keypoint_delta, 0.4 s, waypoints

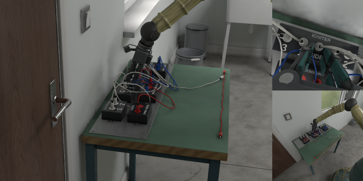R -1 730 1805, -31 95 5, 20 1 98, 28. Camera 802, 1 40 92, 100 -2 0

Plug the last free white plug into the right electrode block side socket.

R529400498508502502506501503
